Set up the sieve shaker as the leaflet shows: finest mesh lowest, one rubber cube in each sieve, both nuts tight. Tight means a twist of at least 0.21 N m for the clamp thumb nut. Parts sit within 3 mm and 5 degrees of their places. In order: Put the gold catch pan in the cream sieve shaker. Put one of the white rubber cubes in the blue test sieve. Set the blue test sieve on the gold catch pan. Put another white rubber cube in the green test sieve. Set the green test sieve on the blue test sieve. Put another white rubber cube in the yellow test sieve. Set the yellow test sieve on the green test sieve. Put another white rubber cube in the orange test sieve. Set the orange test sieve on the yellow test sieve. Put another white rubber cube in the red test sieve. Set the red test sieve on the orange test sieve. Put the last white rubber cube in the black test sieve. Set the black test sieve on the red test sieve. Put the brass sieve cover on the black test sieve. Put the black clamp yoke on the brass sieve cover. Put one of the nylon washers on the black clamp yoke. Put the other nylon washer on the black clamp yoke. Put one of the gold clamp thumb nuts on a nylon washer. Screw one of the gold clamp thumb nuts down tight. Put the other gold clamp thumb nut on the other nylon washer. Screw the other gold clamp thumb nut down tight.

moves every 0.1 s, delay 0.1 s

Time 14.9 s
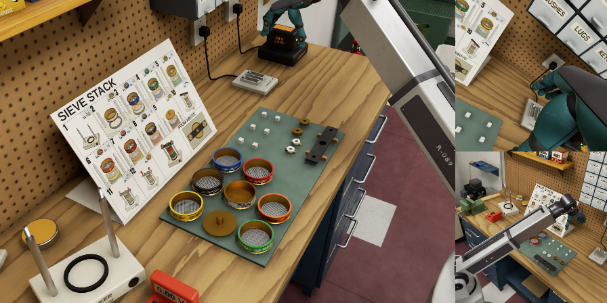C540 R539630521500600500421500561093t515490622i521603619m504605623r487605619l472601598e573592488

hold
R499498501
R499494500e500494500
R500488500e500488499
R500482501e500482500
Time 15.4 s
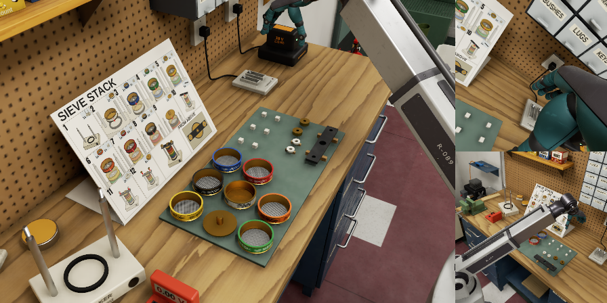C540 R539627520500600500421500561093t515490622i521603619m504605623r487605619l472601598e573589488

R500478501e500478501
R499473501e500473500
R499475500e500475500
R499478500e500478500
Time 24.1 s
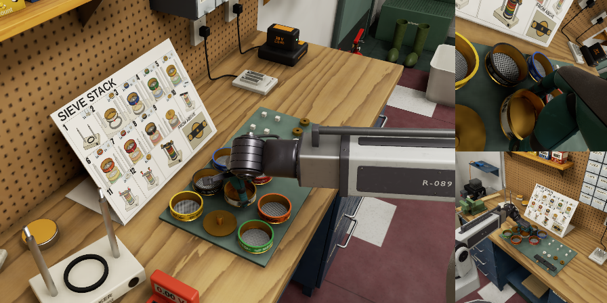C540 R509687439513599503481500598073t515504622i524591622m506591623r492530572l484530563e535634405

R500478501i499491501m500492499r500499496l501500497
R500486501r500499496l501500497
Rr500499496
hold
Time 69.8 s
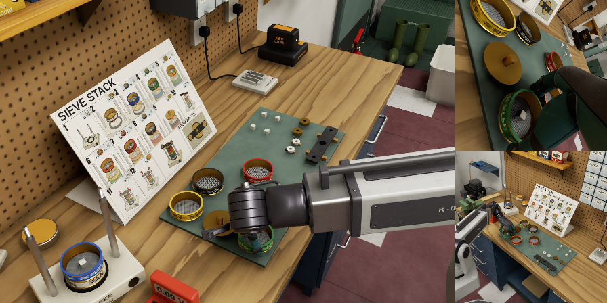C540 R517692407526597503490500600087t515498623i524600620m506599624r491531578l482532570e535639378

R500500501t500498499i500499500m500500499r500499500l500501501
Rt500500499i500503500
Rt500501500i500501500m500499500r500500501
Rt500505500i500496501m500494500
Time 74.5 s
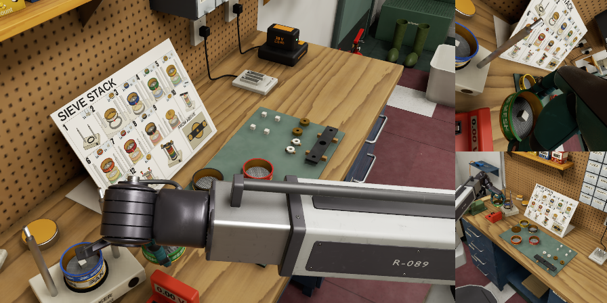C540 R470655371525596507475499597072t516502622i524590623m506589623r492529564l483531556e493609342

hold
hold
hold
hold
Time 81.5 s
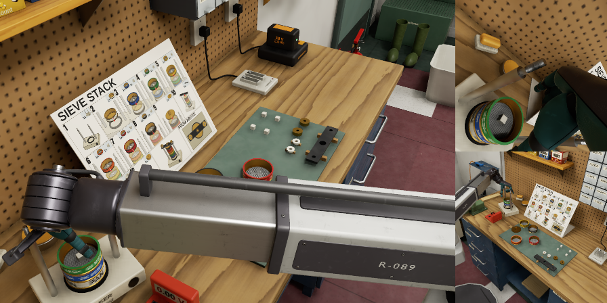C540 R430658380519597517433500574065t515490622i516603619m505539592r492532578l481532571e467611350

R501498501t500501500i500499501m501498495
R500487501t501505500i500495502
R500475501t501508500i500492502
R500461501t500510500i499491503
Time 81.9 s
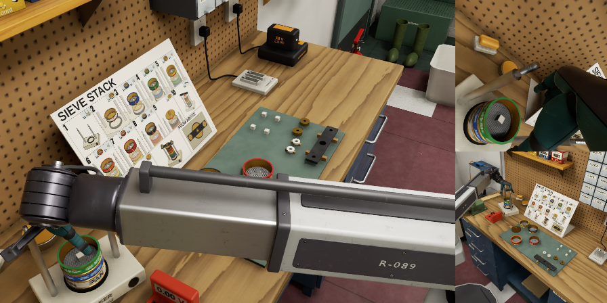C540 R430654379519597517433500574060t515493622i516600620m506537587r492532578l481532571e467609350

R501452503t500510499i500490502
R506450510t500510500
R513457518499499500500t500511500i500492501
R524474530499498500500t500510500i500492501
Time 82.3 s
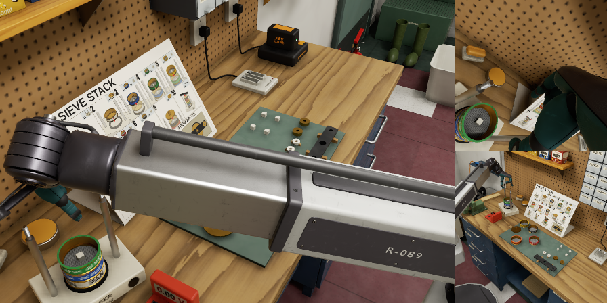C540 R433634383518597517432500573040t515507622i515588622m506537587r492532578l481532571e469590353

R532491540499497500500i500490501
R535503544499497500500t500505500i500489501
R535506545500497501500t500504500i500489500
R534509545500497501500t500505500
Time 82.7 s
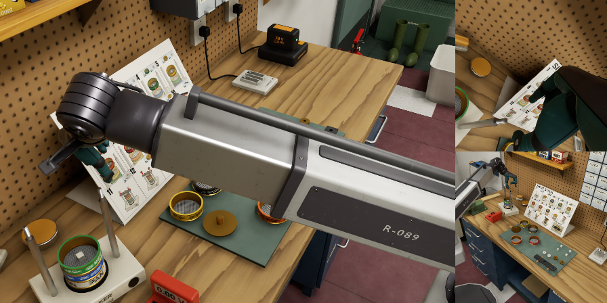C540 R447632400517597517429500570026t515515622i515575623m506537587r492532578l481532571e484589368

R534512544499497501500t500506500i500495500
R534516543499497500500t500507500i500495500
R534518542499497500500t500507500
R534519543499497501500t500499500i500496500
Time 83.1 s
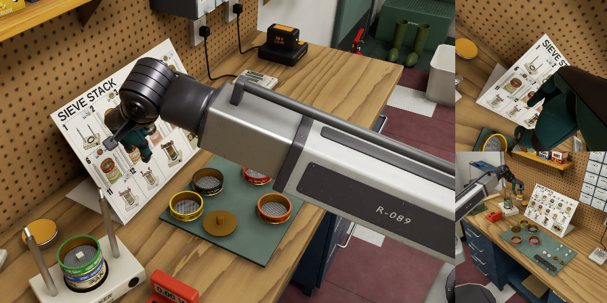C540 R459638415516597516426501567016t515522622i515569623m506537587r492532578l481532571e495593380

R533520542500497501500t500505499i500493499m500499498r500499499l501500499
R533520541500498500500t500501500i499500500m500500499r500499500l501501500
R533520542499498500500i500501500
R533520542499497501500t500502500i500504500m500500501
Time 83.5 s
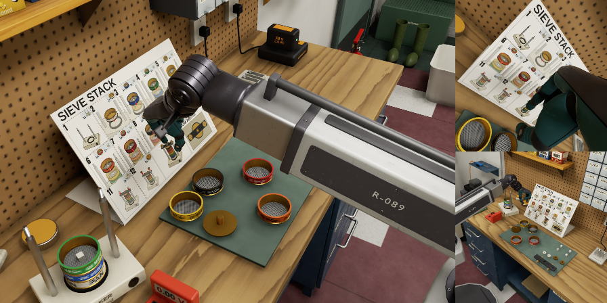C540 R475647434514598515423501564011t515525622i515566623m506536586r492531578l482532570e512602398

R533520542500497501500i500502500l500500501
R533521542500497501500
R533520542499497501500
R533520541499497500500
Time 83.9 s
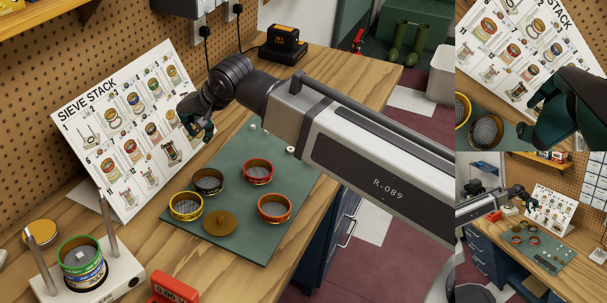C540 R489656451511598515420500560010t515527622i515568623m506536587r492531578l482532571e525609413

R532520541499498500500
R532521541499498501500
R533520541500497501500
R533520541500497500500
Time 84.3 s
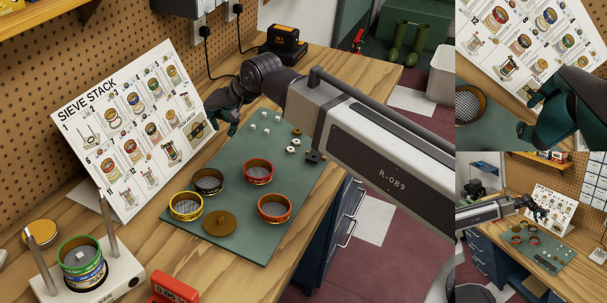C540 R503664468510599514418500557010t515527622i515568623m506536587r492531578l482532571e537616428

R532521541499497500500
R532521541499497500500
R532520541500497501500
R532521541500498501500
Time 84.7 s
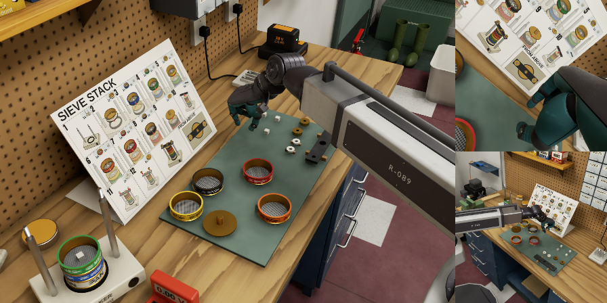C540 R515672483509599513415501553010t515527622i515568623m506536587r492531578l482532571e546621441

R532521540499498500500
R532521540499497500500
R530519538499497500500
R523516529500498500500
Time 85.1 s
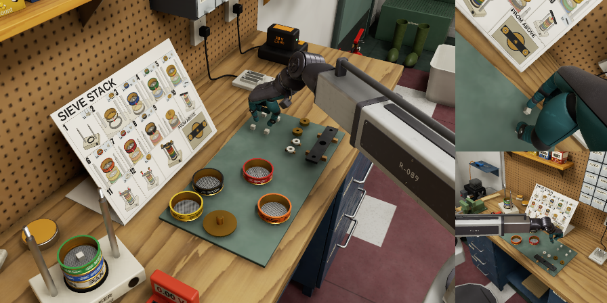C540 R530681501507599512413500549010t515527622i515568623m506536587r492531578l482532571e560630461

R515512519500499500500
R508507510
hold
hold
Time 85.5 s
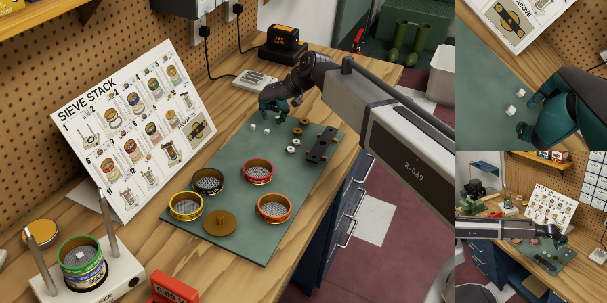C540 R535685507507599512412500548010t515527622i515568623m506536587r492531578l482532571e564633467

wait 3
R499500500
hold
R499500500
hold
R499500500
R498501500
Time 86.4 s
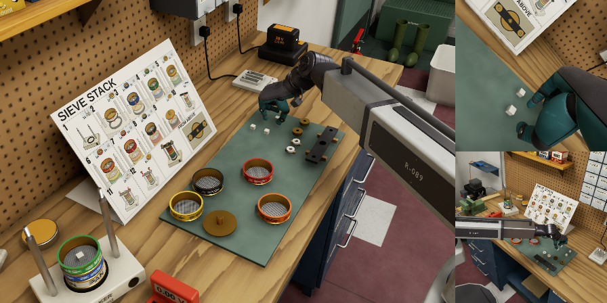C540 R535685506507599512413500549010t515527622i515568623m506536587r492531578l482532571e564633466

R493509498500501500500
R489517497500503500500
R490521498
R495519499
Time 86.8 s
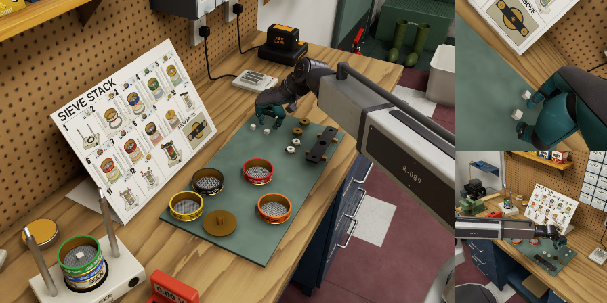C540 R531690505507599512414500551010t515527622i515568623m506536587r492531578l482532571e561637465

R498512499
hold
hold
Rt500501500i500501500
R500500501t500505500i500498500
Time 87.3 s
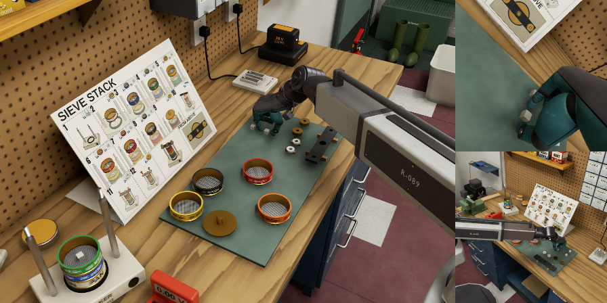C540 R531693505507599512414500551010t515527622i515568623m506536587r492531578l482532571e560640465

Ri500494499
Rt500504500i501491499
Rt499504500
Rt499504500
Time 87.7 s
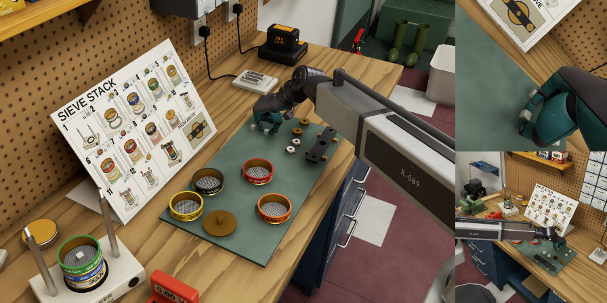C540 R531693505507599512414500551001t515532622i516560622m506536587r492531578l482532571e560640465

Rt500504500i500501500
Rt500500499i500499500
Rt501504498i501494498m500499498r500500498l501500499
Rt501507497i502489497m500498496r500499496l502499496
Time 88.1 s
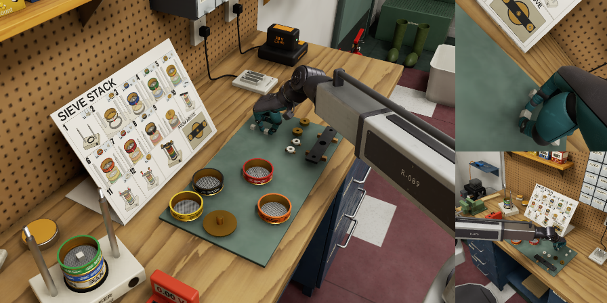C540 R531693505507599512414500551000t515534621i516560622m506536587r492531578l482532570e560640465

Rm500498496
Ri501493498m500498496r500499496l502499496
Rt501508498m500498496r500499496l501499496
Rm500498496r500499496l501499496
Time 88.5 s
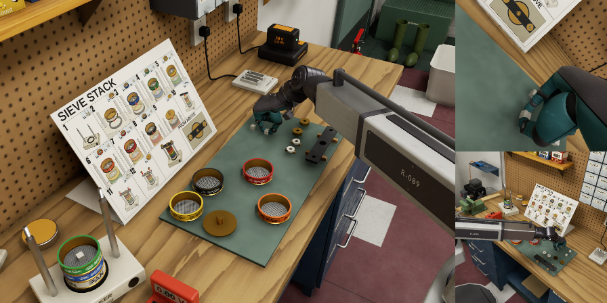C540 R531693505507599512414500551000t515534621i517558621m506533582r492530574l483531565e560640465

Rm500499496r500499496l501499496
R499498500m500499496r500499496l501500496
R499488500m500499496r500499496
R498478498500501500500m500499496r500499496l500500498
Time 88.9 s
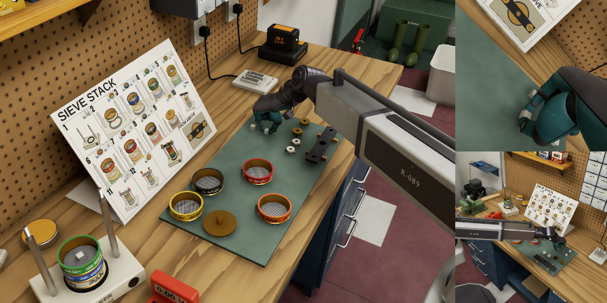C540 R531692505507599512414500551000t515534622i517558621m506532577r492529569l484530560e560638465

R490474486500503500500m500499496r500499496l500500498
R481477472500506500500
R473482462500508500500m500500497r500500497l500501499
R471489457500509500500
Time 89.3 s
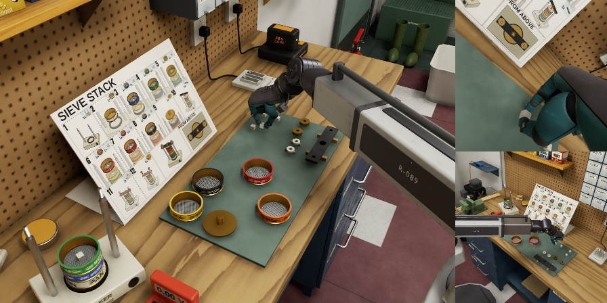C540 R526683498508599511417500556000t515534622i517558621m507531573r492528567l483530558e557632458

R470494456500509500500
R469496455500509500500m500501498r500501498l501500500
R469498456500509500500
R469500456500509500500
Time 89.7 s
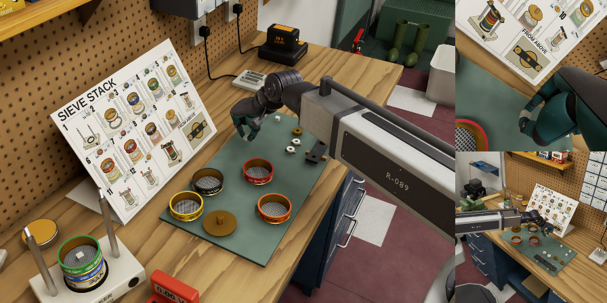C540 R512680477509599511427500568000t515534622i517558621m507532570r492528565l483531557e543628434

R469501456499509500500
R469500456499509500500
R469500455500509500500
R470501456500509500500
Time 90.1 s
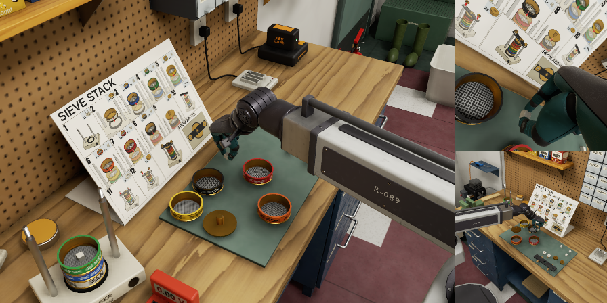C540 R499680458511599509436500577000t515534622i517558621m507532570r493529565l484531557e530628416

R470502456499509500500
R470504457499509500500
R471507458500509500500
R472509460500508500500
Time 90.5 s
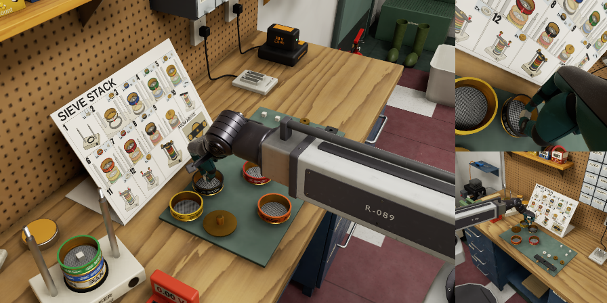C540 R488681441512599508446500584000t515534622i517558621m507532570r493529565l484531557e521629403

R479510470499506500500
R486510481499504500500
R493506491
hold
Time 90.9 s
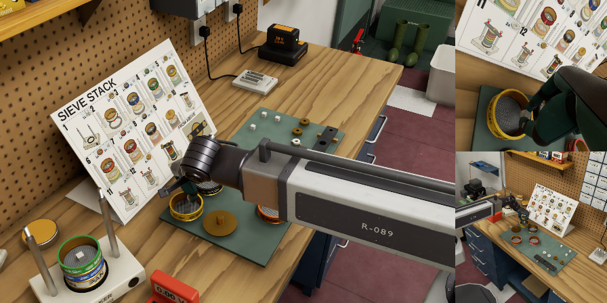C540 R479685429513599507453500588000t515534622i517558621m507532570r493529565l484531557e511633391

R500500501
hold
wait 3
R501500502
hold
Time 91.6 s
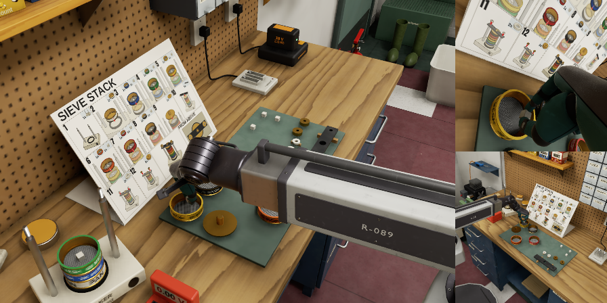C540 R479685429512599507453500588000t515534622i517558621m507532570r493529565l484531557e511633391

hold
hold
R497504502500503500500
R494508502500505500500t501506498i500494499m500500501l500500501
R493511502500505500500m500500502r499501499l500500502
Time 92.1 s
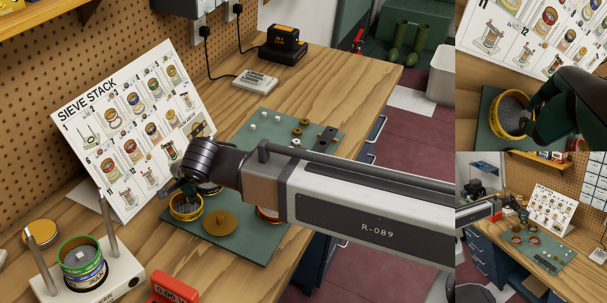C540 R479686430512599507454500589000t515534622i517558621m507532570r493529565l484531557e510633391

R495513501t501505498i501495499
R498513501500501500500m500500502r499501500l501500503
R500512501m500500502
R500508501l501500503
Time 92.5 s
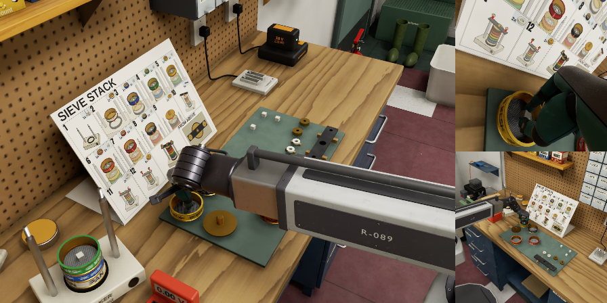C540 R477691430513599506458500591000t515534621i517558621m507532572r492529565l483531558e507637391

Rt501504499i500497499r500500499l500500502
Rt500501500i500499500r500500499l500500501
Rt500499500i500501500m500500499r500500499l500500499
hold
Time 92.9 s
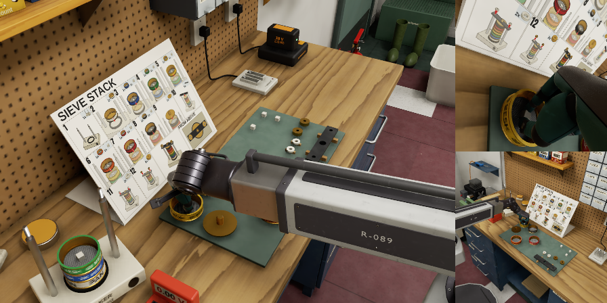C540 R477693430513599506458500591000t515533622i516558621m507532573r492530567l483531559e507639391

Ri500501500
Rt500499500i500501500
Rt500497500i499503501
Rt500494500i499507501m500501504r500500503l500500504
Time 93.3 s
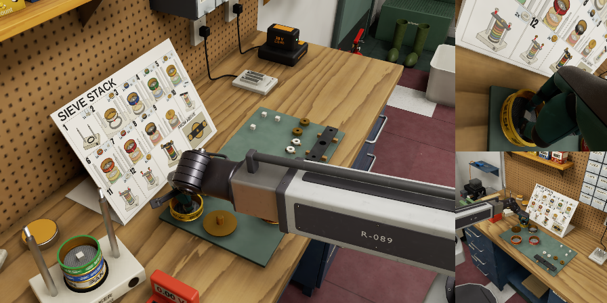C540 R477693430513599506458500591000t515532622i516560622m507532573r492529566l483531558e507639391

Rt500495500m500502508l500500505
Rt500498500m500501505l500501509
Rm500500507r499500503
Rm500501506r499501503
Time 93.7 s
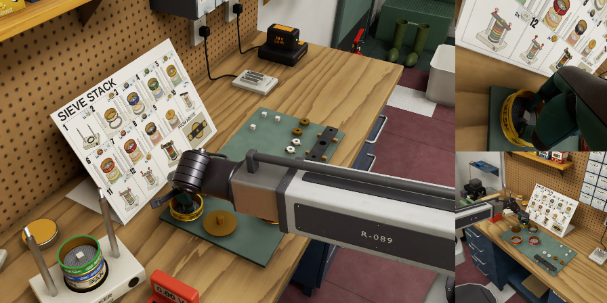C540 R477693430513599506458500591008t515527622i515566623m507534579r492529570l482531563e507639391

R500498501t500499500i500502500r499501503l500502504
R500490500t500496500i500505500m500503504r500501503l501501502
R500482499r500501503l501501502
R500479500r500501503l501501502
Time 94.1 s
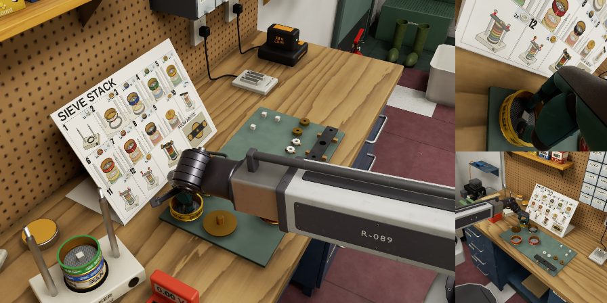C540 R477690430513599506458500591012t515526622i515570623m507535585r491531575l481532568e507636391

R500480501t500499500m500500501
R500488501r500500502
hold
hold
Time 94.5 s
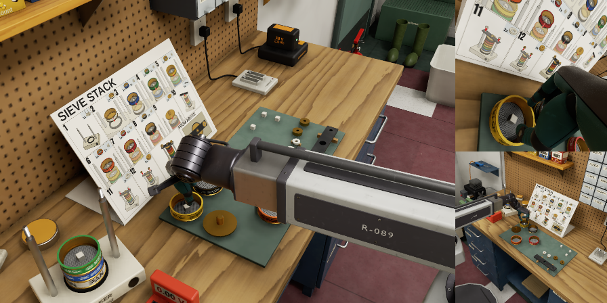C540 R477683430513599506458500591015t515524622i515571623m507536587r491532577l482533570e507631391

Rl500500501
hold
Rt500497501i500505500m499502504
Rt500487502i502516499m498514520
Rt500475502i506525498m498537533
Rt500471500i506526496m500557531
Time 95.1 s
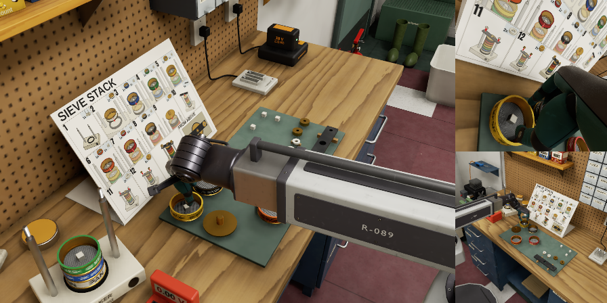C540 R477683430513599506458500591031t515516623i516581623m505543599r491531578l482533570e507631391

Rt500478498i506518496m501549516
Rm502535504
Ri502503499m501517499
hold
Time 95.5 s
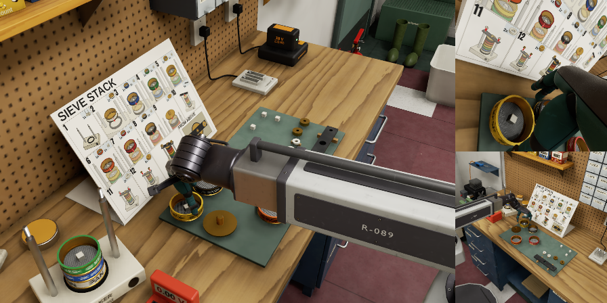C540 R477683430513599506458500591093t515491622i523603619m506597623r491531578l482533570e507631391

R500501501t500501500i501499501m500498500
R500508501t500505500i500496501
R500516501t500506501i500498501m500497500r500500499l501500500
R500519501t500501500i500501500
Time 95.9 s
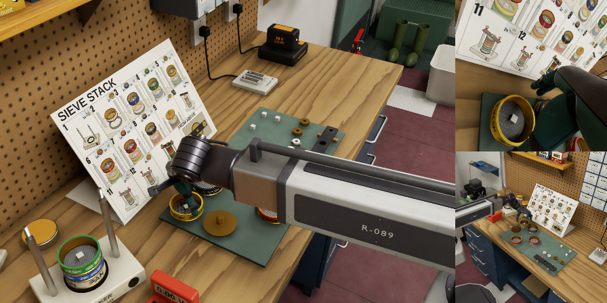C540 R477685430513599506458500591093t515492622i524602620m506602623r491531578l482533570e507632391

R500518501t500501500i500499501m500499500
R500511501t500505500i500499500m500497500
Rt500500499i500499500m500499500l500500501
Rt500501500i500499500
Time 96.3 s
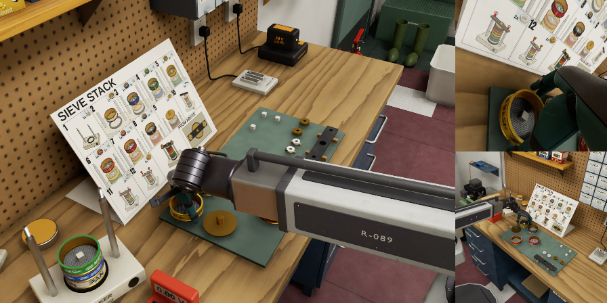C540 R477691430513599506458500591088t515497622i524601620m506599623r492532578l482532570e507638391

Rt500501500m500499500
Rt500505500i500495501m500495500
Rt500508500i500493502m500492500
Rt500505500i500493502m500490500
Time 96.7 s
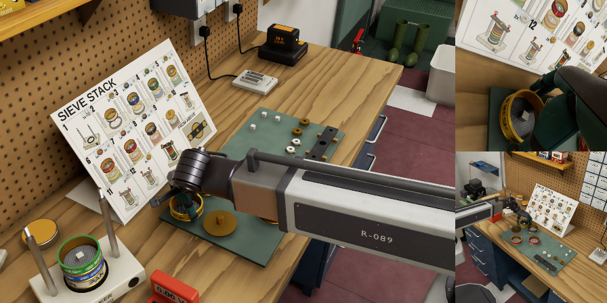C540 R477691430513599506458500591080t515501622i524596621m506595623r492532578l482532570e507638391

Rt500504500i500492502m500495500
Rt500500501i500493501m501500500
Rt500508500i500492501m500498500r500499498l501500499
Rt501516500i499490501m500494500r500499496l501499496
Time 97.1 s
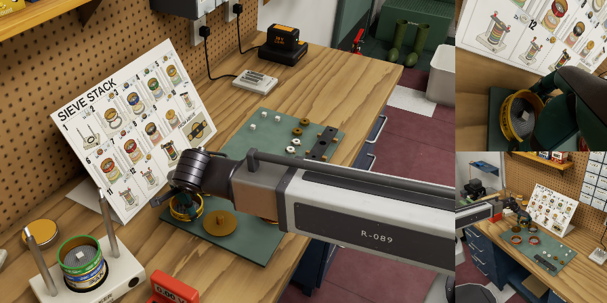C540 R477691430513599506458500591075t515501622i524590623m506592623r492531578l482532570e507638391

R500499501t501522499i499489501m500491500l502499496
R500490501m500493499r500499496l502499496
R500481501t501521499i499488501m500492499r500499496l502500496
R501476501r500499496l501499496
